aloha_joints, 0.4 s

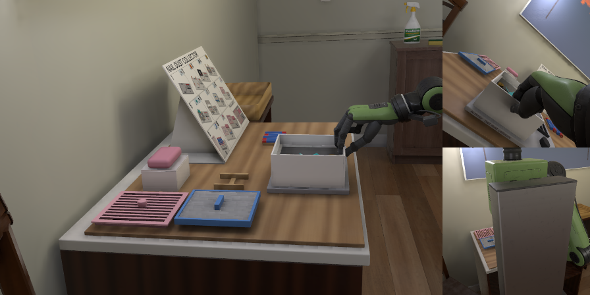R joints -35 12 110 -9 7, 354 -206 868, 49 -2 -87, 87 10 48, 0, tips 15 41 124, 23 54 125, 6 53 126, -11 43 56. Torso joints 838. Base. Camera 327 945 1238, 26 -92 -30, -97 -25 -6
[-0.609, 0.213, 1.919, -0.155, 0.116, 0.00, 0.015, 0.041, 0.124, 0.023, 0.054, 0.125, 0.006, 0.053, 0.126, -0.011, 0.043, 0.056, 0.838, 0.000, 0.000, 0.000]

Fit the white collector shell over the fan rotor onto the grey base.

[-0.604, 0.205, 1.900, -0.138, 0.107, 0.00, 0.019, 0.071, 0.109, 0.019, 0.036, 0.116, 0.004, 0.032, 0.112, -0.011, 0.043, 0.055, 0.837, 0.000, 0.000, -0.001]
